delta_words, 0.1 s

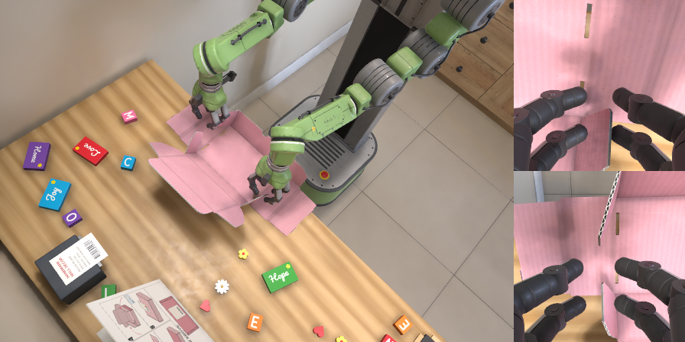R -8 1035 688, 0 100 0, 72 0 -69, 25, tips 19 -20 146, 18 21 147, -18 21 147, -18 -20 146. L 164 1082 483, -6 100 -8, 79 0 -61, 21, tips 19 18 146, 18 -18 146, -18 -18 146, -18 18 146. Base. Camera 1140, 11 89 45, 99 -13 0

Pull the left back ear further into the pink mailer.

R right 0 close 1t500499500i500500500m500500500r500500500 L down 5 tipaway 0 open 1t500500500i500500500m500499500r500501500
